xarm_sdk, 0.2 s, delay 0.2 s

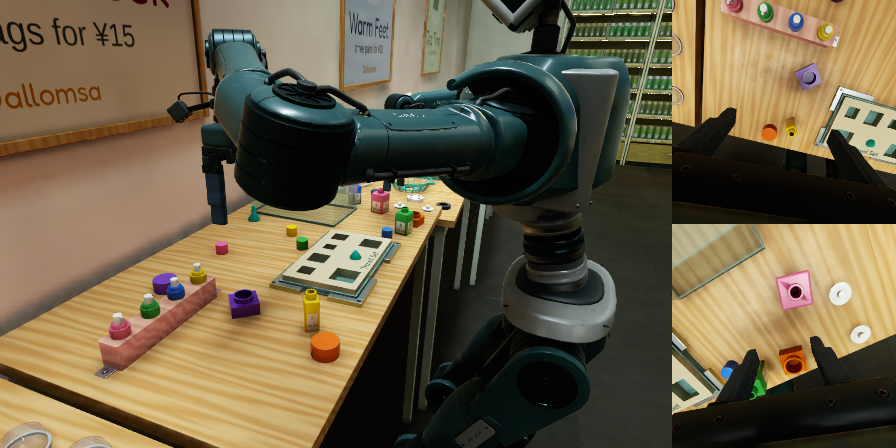R 373 -286 953, 0 1 -100, -17 -99 -1, 62. L 380 332 1074, 0 2 -100, 16 -99 -2, 110. Base. Camera -37 808 1283, 44 -82 -36, -88 -48 1
right.set_servo_cartesian([373.3, -286.1, 952.8, -179.5, -0.1, -9.6])
right.set_gripper_position(479)
left.set_servo_cartesian([380.2, 331.8, 1074.3, -179.0, 0.0, 8.9])
left.set_gripper_position(850)
base.move(0.0, 0.0, 0.0)

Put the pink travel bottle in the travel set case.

right.set_servo_cartesian([405.6, -308.6, 968.0, -179.5, -0.1, -10.9])
